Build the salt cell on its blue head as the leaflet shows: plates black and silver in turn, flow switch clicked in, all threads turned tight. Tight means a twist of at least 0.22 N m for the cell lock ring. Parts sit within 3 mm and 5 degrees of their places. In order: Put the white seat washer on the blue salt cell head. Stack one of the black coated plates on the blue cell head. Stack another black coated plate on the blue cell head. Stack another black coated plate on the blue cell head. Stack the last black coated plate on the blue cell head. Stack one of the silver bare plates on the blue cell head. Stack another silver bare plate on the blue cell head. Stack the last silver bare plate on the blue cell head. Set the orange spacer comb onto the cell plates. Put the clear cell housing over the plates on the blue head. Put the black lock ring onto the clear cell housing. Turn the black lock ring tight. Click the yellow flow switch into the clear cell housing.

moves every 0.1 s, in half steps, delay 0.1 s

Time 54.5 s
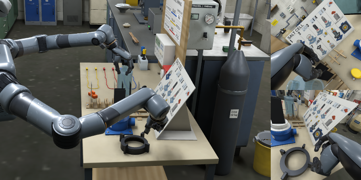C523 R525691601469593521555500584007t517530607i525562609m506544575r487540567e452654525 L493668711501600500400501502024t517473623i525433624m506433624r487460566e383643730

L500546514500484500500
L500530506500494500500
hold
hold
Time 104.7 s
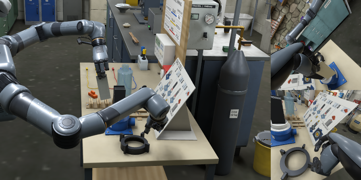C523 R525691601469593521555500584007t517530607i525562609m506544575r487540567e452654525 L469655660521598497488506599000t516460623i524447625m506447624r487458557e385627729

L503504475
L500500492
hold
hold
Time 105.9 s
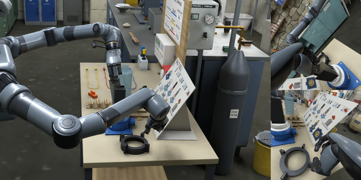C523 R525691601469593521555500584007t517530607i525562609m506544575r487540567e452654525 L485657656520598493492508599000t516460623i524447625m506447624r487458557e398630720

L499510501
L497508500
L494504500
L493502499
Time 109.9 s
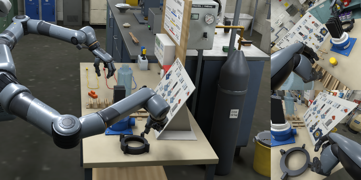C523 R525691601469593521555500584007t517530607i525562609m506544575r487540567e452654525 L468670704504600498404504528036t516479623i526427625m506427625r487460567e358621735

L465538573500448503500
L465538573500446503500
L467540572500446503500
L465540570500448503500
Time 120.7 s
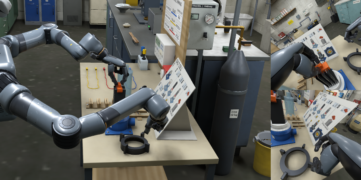C523 R525691601469593521555500584007t517530607i525562609m506544575r487540567e452654525 L490658653517598492403516483012t517467624i525439624m506439625r487458557e397626721

Lr500502506
Lr500502506
Lr500500505
Lr500500504
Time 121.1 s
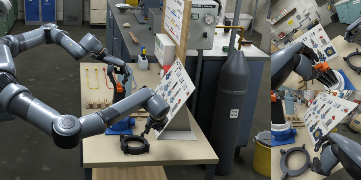C523 R525691601469593521555500584007t517530607i525562609m506544575r487540567e452654525 L490658653517598492403516483025t517474624i525432624m506432625r487460562e397626721

hold
hold
L500498500
hold
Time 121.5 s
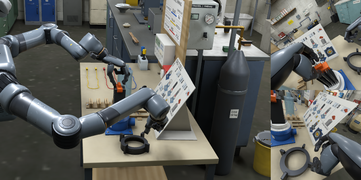C523 R525691601469593521555500584007t517530607i525562609m506544575r487540567e452654525 L490658653517598492403516483027t517475624i525432624m506432625r487460566e397626721

L500500500
hold
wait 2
L494500500t500494500i500504500m500505500e497490500
L492500500e496490501
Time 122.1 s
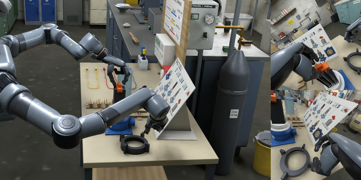C523 R525691601469593521555500584007t517530607i525562609m506544575r487540567e452654525 L490658653517598492403516483026t517475624i525432624m506432625r487460566e397626721

Li500504500m500505500e496500504
Lt500495500i500504500m500505500
Lt500496500i500504500m500505500
Lt500495500i500505500m500505500
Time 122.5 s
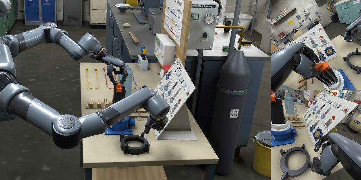C523 R525691601469593521555500584007t517530607i525562609m506544575r487540567e452654525 L489658653517598492403516483013t517468624i525437625m506439625r487460566e397626721

Lt500495500i500505500m500506500
Lt500500499i500505500m500500499
Lt500496499i500501500m500502499
Lt501491497i500502499m500504498r500499499
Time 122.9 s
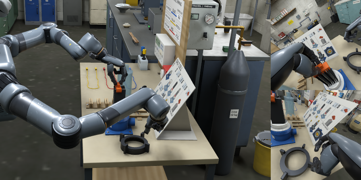C523 R525691601469593521555500584007t517530607i525562609m506544575r487540567e452654525 L489658653517598492403516483009t517467624i525441625m506441625r487460566e397626721

Lt501486496i500503498m500506497r500500497
Li500505498m500507497
Lr500500497
Lt502488496r500500497
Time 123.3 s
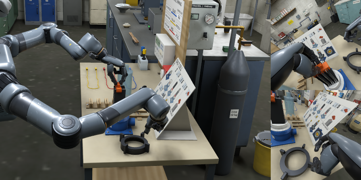C523 R525691601469593521555500584007t517530607i525562609m506544575r487540567e452654525 L489658653517598492403516483007t516465624i525441624m506441625r487460564e397626721

Lr500500497
L503498500r500500497
L506498500
Lr500499497
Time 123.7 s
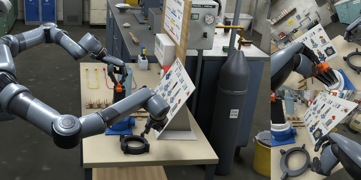C523 R525691601469593521555500584007t517530607i525562609m506544575r487540567e452654525 L489658653517598492403516483007t517465623i525441624m506441625r487460560e397626721

hold
L500500500
Lr500499499
hold
Lt501491498i500504499m500505498
Lt500497499i500501499m500502499
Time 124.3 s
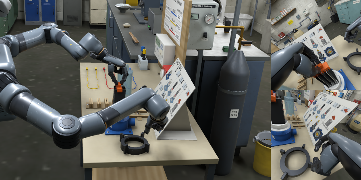C523 R525691601469593521555500584007t517530607i525562609m506544575r487540567e452654525 L490658653517598492403516483007t517465623i525441624m506441625r487458557e397626721

Lt500501500i500499500m500499500r500501500
L500502500t500501500i500498500
Lt500501500i500498500m500498500
Lt500502500i500497500m500497500
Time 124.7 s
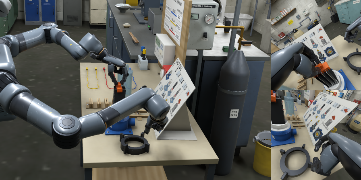C523 R525691601469593521555500584007t517530607i525562609m506544575r487540567e452654525 L490658653517598492403516483011t517467624i525439624m506440625r487459557e397626721

Lt500506500i501495500m500494500r500500502
Lt500508500i501493500m500493500r500501505
Lr500501505
Lr500501506
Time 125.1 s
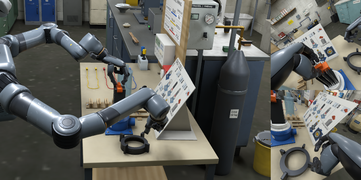C523 R525691601469593521555500584007t517530607i525562609m506544575r487540567e452654525 L490658653517598492403516483023t516473624i525433624m506433625r487460560e397626721

Lr500500505
hold
hold
L500498500
hold
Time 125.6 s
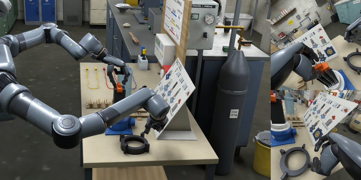C523 R525691601469593521555500584007t517530607i525562609m506544575r487540567e452654525 L490658653517598492403516483027t516475624i526431624m506432625r487460566e397626721

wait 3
L497500500t500494500i500504500m500506499
L494500500
Li500504500m500506500
Lt500495500i500504500m500505500
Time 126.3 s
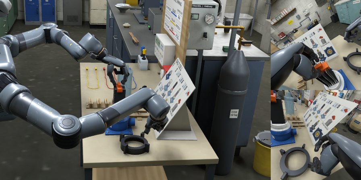C523 R525691601469593521555500584007t517530607i525562609m506544575r487540567e452654525 L490658653517598492403516483019t516471624i525434624m506436624r487460566e397626721

Lt500496500i500504500m500505500
Lt500495500i500504500m500505500
Lt500497500i500504500m500501500
Lt501500500i500504500
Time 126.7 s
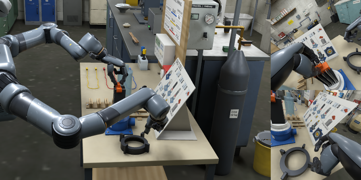C523 R525691601469593521555500584007t517530607i525562609m506544575r487540567e452654525 L490658653517598492403516483011t516467624i525439624m506441625r487460566e397626721

Li500504500m500500499
L500502500t500496499i500501500m500502499
Lt500490497i500501499m500504498r500500499
Lt501486496i500503498m500506498r500500497
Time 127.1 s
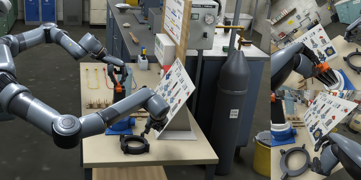C523 R525691601469593521555500584007t517530607i525562609m506544575r487540567e452654525 L490658653517598492403516483010t517467624i525441625m506441625r487460566e397626721

Lt502486496i500505498m500507498
Lr500500497
L501500501t501488496m500507497r500500497
L504500501
Lr500500497
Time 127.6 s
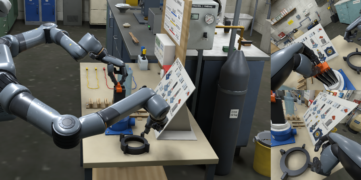C523 R525691601469593521555500584007t517530607i525562609m506544575r487540567e452654525 L489658653517598492403516483007t516465624i525441624m506441625r487460562e397626721

L506500500
Lr500499497
hold
hold
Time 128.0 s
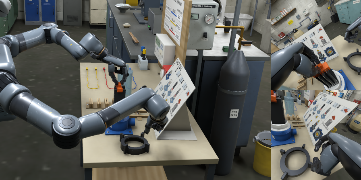C523 R525691601469593521555500584007t517530607i525562609m506544575r487540567e452654525 L490658653517598492403516483007t516465623i525441624m506441625r487460559e397626721

Lt501494498i500503499m500503498
Lt500501500i500501500m500501500r500501501
Li500499500m500499500
Lt500501500i500498500m500498500
Lt500501500i500497500m500497500
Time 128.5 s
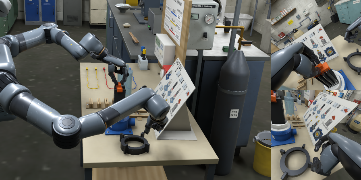C523 R525691601469593521555500584007t517530607i525562609m506544575r487540567e452654525 L490658653517598492403516483010t516467624i525440624m506440625r487460558e397626721

Lt500502500i500497500m500497500
Lt500508500i501492500m500492500r500500503
Li501494500r500500505
Lr500500506
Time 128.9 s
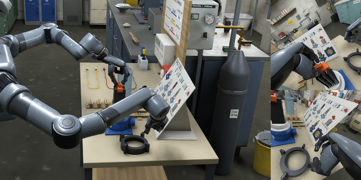C523 R525691601469593521555500584007t517530607i525562609m506544575r487540567e452654525 L491658653517598492403516483021t516472624i525434624m506434625r487460560e397626721

Lt501502500r500500505
Li500499500
hold
hold
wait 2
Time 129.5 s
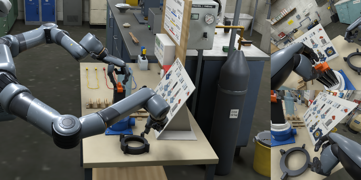C523 R525691601469593521555500584007t517530607i525562609m506544575r487540567e452654525 L491658653517598492403516483027t517475624i525431624m506431625r487460566e397626721

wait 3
L500470500t500505500i501495500m500495500
L501442507t500511500i501489500m500489500
L502428534503496503500t500516500i501485500m500485500
L503432567503494506500t500513500i501488500m500488500e474462511
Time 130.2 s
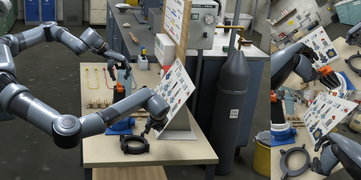C523 R525691601469593521555500584007t517530607i525562609m506544575r487540567e452654525 L491650654517598492403516482042t517482624i526424624m506424625r487460566e397623720

L504458599503494506500
L507490625503492506500
L508512634503490509500
L510514633503490509500
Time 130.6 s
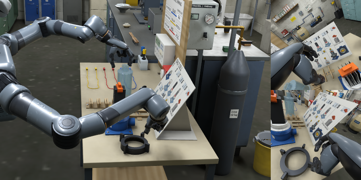C523 R525691601469593521555500584007t517530607i525562609m506544575r487540567e452654525 L492643677513599495403512477061t517492624i527415624m506414625r487460566e390619724

L510514630504492507500e463500519
L507514630504492507500
L507512630503492506500
L507514633501490507500
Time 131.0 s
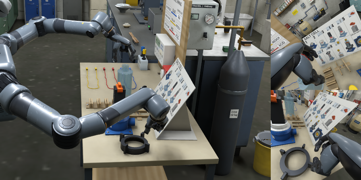C523 R525691601469593521555500584007t517530607i525562609m506544575r487540567e452654525 L493646701508600498404507472062t517493624i527415624m506414625r487460566e382620729

L508516632503490509500
L508518626504492507500e504502499
L507528608503492506500
L505538588501492504500
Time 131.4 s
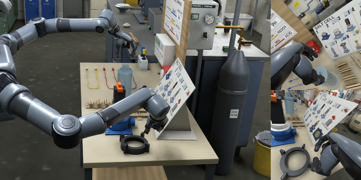C523 R525691601469593521555500584007t517530607i525562609m506544575r487540567e452654525 L495650733502600500406502466062t517493624i527415624m506414625r487460566e382621729

L504550555503496503500
L501550530
L500530511
L499510501
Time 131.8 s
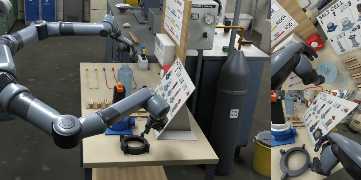C523 R525691601469593521555500584007t517530607i525562609m506544575r487540567e452654525 L495660743500600500407500463062t517493624i527414624m506414625r487460566e383625729

hold
hold
L500520500t500497500i500503500m500503500
L499542499t500495500i499506500m500505500
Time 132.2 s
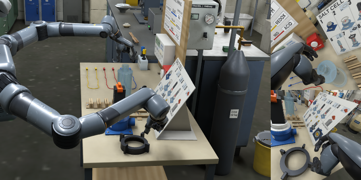C523 R525691601469593521555500584007t517530607i525562609m506544575r487540567e452654525 L495661743500600501407500463062t517493624i527415624m506414625r487460566e383626730

L497552497m500505500
L497548497t500496500i500505500m500505500
L500530497t500496500i500505500m500505500
L500510497t500496500i500505500m500505500
